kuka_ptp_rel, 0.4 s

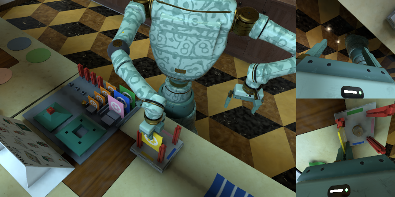R joints 87 9 -90 57 115 -101 14, 574 -60 181, -1 1 -100, -91 41 1, 3. L joints 79 72 -82 131 -132 106 -154, 348 296 217, -1 -1 -100, 0 -100 1, 110. Torso joints 357. Base. Camera 1108 12 1009, -66 -12 -74, -23 97 5

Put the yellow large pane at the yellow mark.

R: PTP_REL {A1 -5.33, A2 -1.88, A3 -0.22, A4 -4.74, A5 -6.24, A6 5.90, A7 -4.75}
R: GRIP(0.0)
